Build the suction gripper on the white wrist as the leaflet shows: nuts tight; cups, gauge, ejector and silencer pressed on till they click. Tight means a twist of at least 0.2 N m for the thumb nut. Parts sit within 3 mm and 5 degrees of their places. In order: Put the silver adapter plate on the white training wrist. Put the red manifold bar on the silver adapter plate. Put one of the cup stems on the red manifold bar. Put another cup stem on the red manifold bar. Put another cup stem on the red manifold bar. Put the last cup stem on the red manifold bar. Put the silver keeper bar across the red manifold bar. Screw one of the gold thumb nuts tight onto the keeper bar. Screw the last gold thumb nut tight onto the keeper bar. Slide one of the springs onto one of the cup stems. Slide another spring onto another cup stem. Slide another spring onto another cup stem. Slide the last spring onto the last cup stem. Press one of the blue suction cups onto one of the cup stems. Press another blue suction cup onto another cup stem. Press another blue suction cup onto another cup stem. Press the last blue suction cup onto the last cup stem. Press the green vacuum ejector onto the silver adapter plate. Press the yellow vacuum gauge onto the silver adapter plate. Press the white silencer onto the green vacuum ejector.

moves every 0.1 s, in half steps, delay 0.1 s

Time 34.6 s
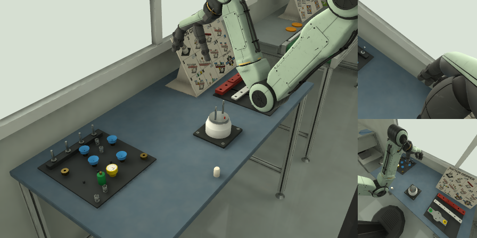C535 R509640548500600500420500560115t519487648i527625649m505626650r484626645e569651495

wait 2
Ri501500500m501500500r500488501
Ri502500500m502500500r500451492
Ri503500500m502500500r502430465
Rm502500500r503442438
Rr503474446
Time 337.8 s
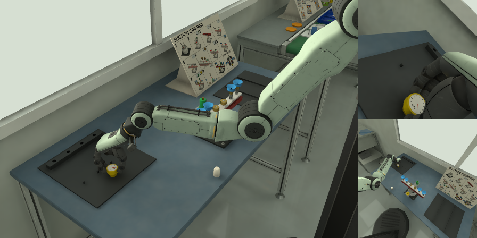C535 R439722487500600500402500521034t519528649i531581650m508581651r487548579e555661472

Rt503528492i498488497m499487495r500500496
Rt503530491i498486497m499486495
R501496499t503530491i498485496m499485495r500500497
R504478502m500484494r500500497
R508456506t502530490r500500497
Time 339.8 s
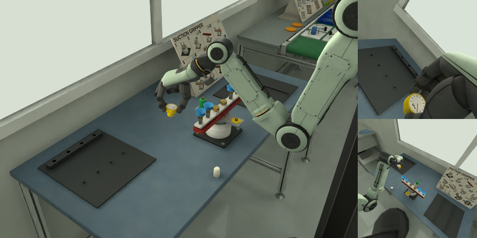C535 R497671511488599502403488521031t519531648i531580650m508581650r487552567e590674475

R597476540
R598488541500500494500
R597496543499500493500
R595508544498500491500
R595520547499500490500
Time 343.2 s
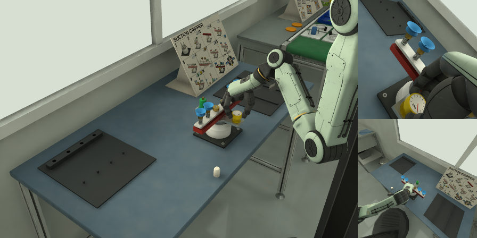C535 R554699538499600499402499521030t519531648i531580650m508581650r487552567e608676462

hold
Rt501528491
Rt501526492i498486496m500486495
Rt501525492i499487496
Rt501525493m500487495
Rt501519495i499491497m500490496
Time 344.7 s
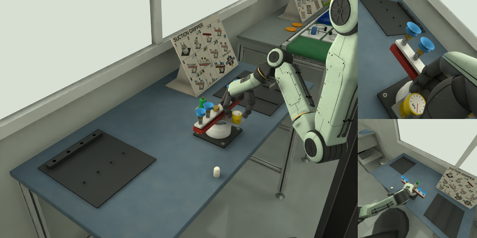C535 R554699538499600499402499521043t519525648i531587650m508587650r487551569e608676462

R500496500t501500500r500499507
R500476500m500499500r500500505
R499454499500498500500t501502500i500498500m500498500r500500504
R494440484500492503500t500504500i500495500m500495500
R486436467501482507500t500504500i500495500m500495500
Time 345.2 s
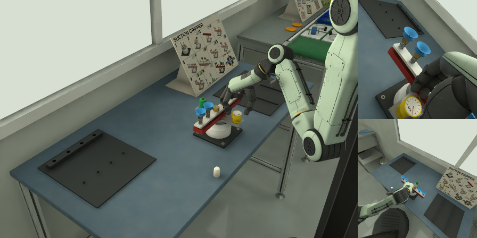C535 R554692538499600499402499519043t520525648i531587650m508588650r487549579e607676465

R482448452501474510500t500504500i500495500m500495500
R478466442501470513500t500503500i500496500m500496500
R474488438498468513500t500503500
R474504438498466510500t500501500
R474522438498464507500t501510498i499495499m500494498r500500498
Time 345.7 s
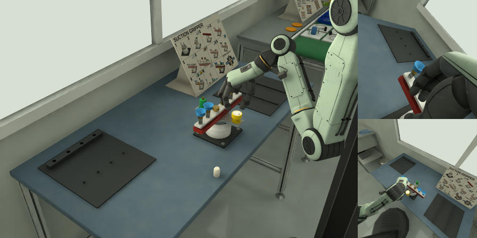C535 R547682523489599499401489493031t520531648i531581650m508581650r487549580e607676463

R473538436498464504500t500501500i500499500m500499500r500499500
R471548435499464501500t500503499i500498499m500498499r500500499
R471556435499464499500t499496501i500502500m500503501r500500501
R471558437502466496500
R472558439503466495500i500502501
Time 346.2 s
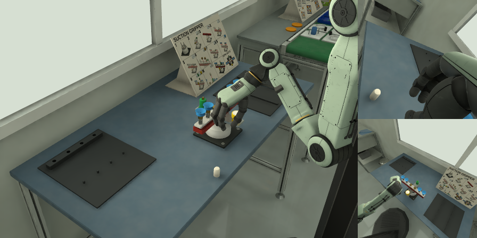C535 R540694506490599495409489460026t520533648i531579649m508579649r487548579e611676457

R474552440503466492500
R474548443505468490500
R476546449506472492500
R481542461506478495500
R489536475503488497500
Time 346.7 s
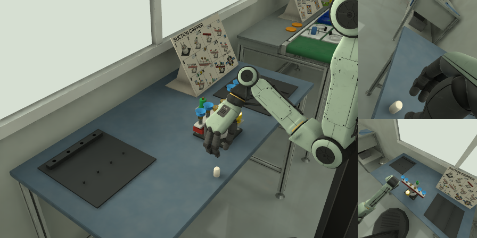C535 R533707492499600499423498437029t520532648i531580650m508580650r487548580e613676458

R495528488500494500500
R499514496
R500504500
hold
hold
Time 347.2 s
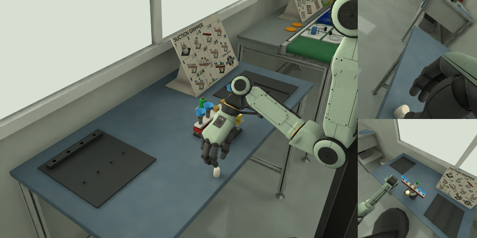C535 R532713488500600500427500432029t520532648i531580650m508580650r487548580e613676458

R501520499
R503540497
R503548497
R500548500t500502500i500498500m500498500
R500536500t500505500i500494500m500495500
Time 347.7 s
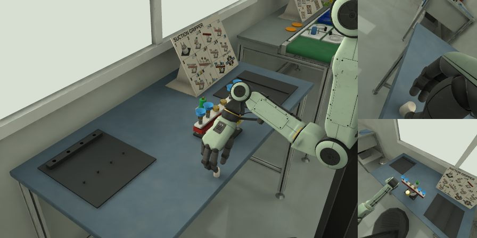C535 R532721488500600500427500432029t520532648i531580650m508580650r487548580e615676457

R500518500t500508500i500491500m500491500
R500506500t500509500i500494500m500495500
R500502500t500503500i500495500m500495500
Rt500502499i500497499m500497499
Rt501511496i499493497m500493497r500500497
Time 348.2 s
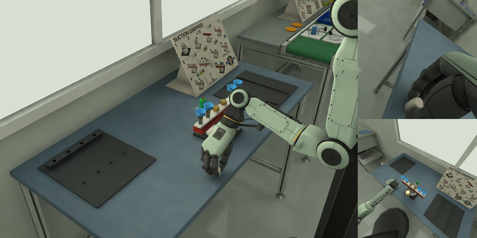C535 R532725488500600500427500432015t520538649i531572650m508573650r487548580e615675456

Rt502520493i498491496m499491495r500500496
Rt502522492i498491496m499490495
R500498500t502521493i498490497r500500497
R499484501m500490496r500500497
R491468502500502500500r500500497
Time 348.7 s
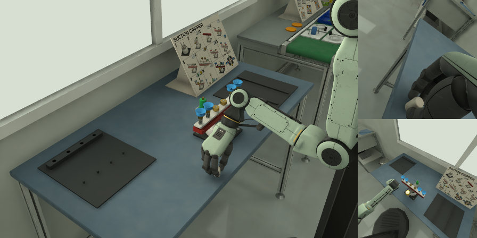C535 R532724488500600500427500432012t520540648i530571650m508572649r487549574e615675456

R470454511500508500500r500501497
R444446521500514500500r500501497
R426446528500518500500
R420450534500520500500i498489496r500501497
R418452538500522500500
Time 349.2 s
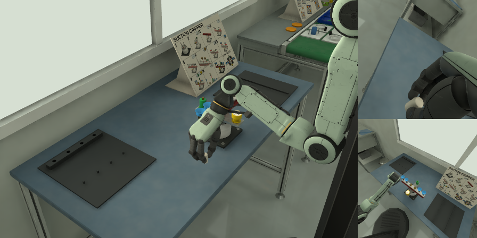C535 R517710494500600500418500442012t520540648i531571650m508572650r487550570e604676466

R418452540500522500500
R422452545499524501500r500502499
R428452551500528503500
R437448559501532501500
R449446564501532501500
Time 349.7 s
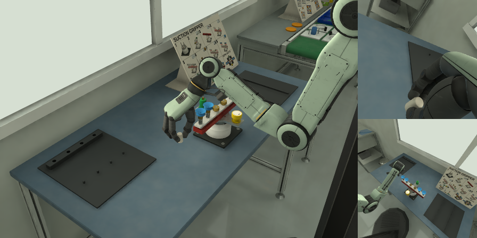C535 R496696508501600500406501465012t520540648i530571650m508572650r487552568e587673478

R469448573501534501500
R490454579501536501500
R514460582501534501500
R533466583501534501500
R549476582501534499500
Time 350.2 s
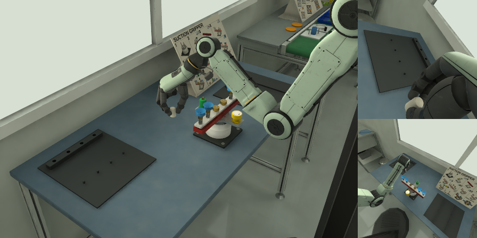C535 R495684530500600499400500498012t520540648i530571650m508572650r487552568e581670487

R559482579501530499500
R565488576501528499500
R569494575501528499500
R571502574501528499500
R567508569501526499500
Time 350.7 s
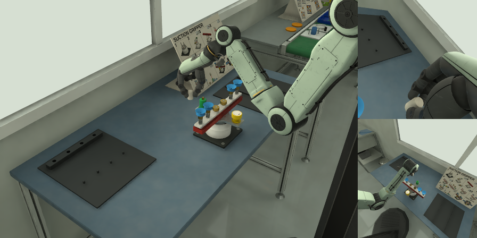C535 R513681551500600500403500526012t520540648i530571650m508572650r487552568e587670491

R555516556501520499500
R541520541501514499500
R523520523501508499500
R509518508
R503510500
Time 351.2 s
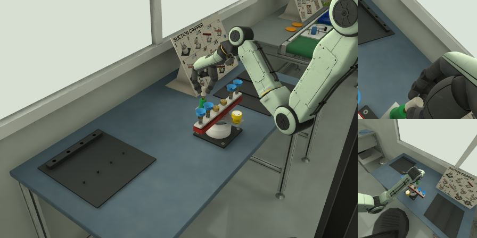C535 R523686561500600500407500537012t520540648i530571650m508572650r487552568e591671490

hold
R500500500
hold
Rt501520493
R497502500499502501500
R496506501
R497512503
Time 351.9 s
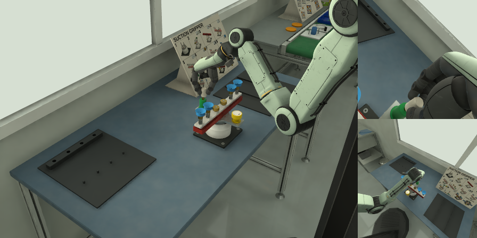C535 R523687561500600499407500538012t520540648i530571650m508572650r487552568e591671490

R499514501
R500516500
R501514499
R500512500
R500510500
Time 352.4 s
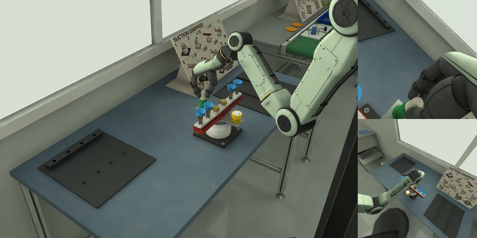C535 R522691561500600499407500538012t520540648i530571650m508572650r487552568e592672489

R500510500
R500508500499500499500
hold
hold
R500502500
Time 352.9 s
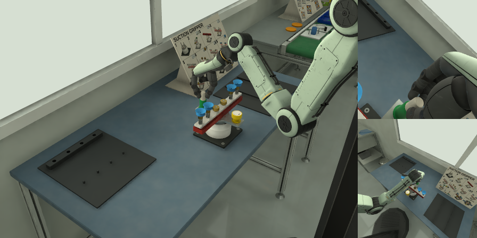C535 R522691561500600499407500538012t520540648i530570650m508571649r487552568e592672489

R500496500
hold
hold
hold
Rt500510497i499495498m500495498
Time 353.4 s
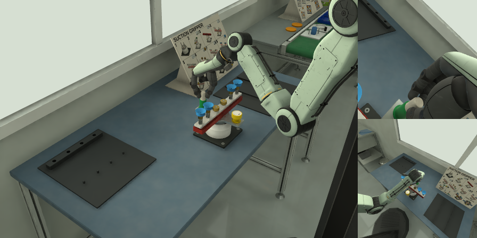C535 R522691561500600499407500538012t520540648i530570650m508572649r487552568e592672489

Rt500499500i500499500m500499500
Ri500501500m500501500
hold
Rt500500499i500501500m500501500
Rt500499500i500501500m500501500
Rt500495500i500505500m500505500r500500501
Ri500507500m500507500r500498505
Ri500505500m500505500r500499506
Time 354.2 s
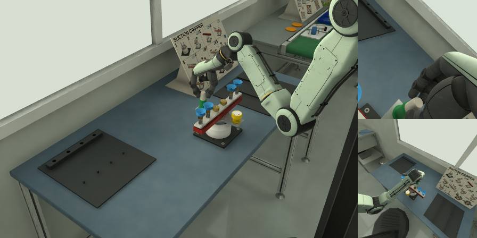C535 R522691561500600499407500538025t520534648i531577650m508578650r487551569e592672489

R500496500t500499501r500499506
R500478500r500499506
R503458500t500498500i500502500m500502500r500498505
R511438498500500503500t500495500i500506500m500505500r500498504
R523428496502500506500t500492500i500509500m500508500
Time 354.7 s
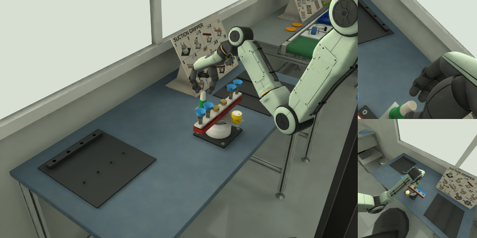C535 R523682561499600499407499538032t519531649i531581650m508582650r487549579e591671492

R544428496504500510500t500490500i500510500m500510500
R564432494505500514500t500489500i500511500m500511500
R577444490506500516500
R581454489506500516500t500495500
R574466490506500516500
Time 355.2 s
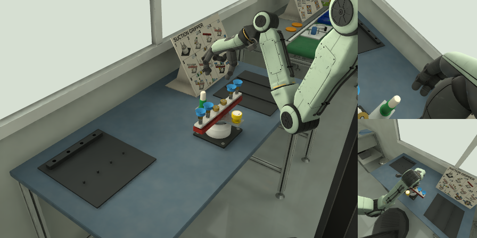C535 R540664559485599506409484538059t519517649i531595650m508596650r487548580e598672491

R563474492506500513500
R549480494505500509500
R537486497502500506500
R520494498
R506498500499500501500
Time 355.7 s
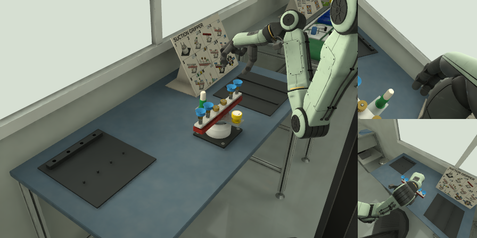C535 R552659558476597510411474537060t519517649i531595650m508596650r487548580e603673487

R500500500
hold
hold
hold
hold
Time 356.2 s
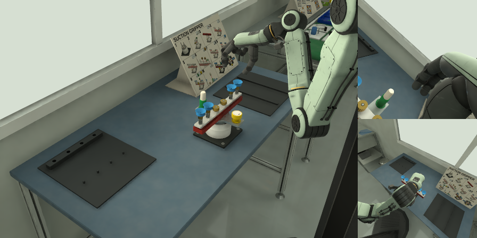C535 R552659558476597510411474537060t519517649i531595650m508596650r487548580e604673487

hold
hold
hold
hold
hold
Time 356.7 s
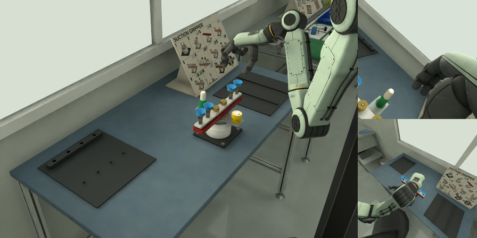C535 R552659558476597510411474537060t519517649i531595650m508596650r487548580e604673487

done
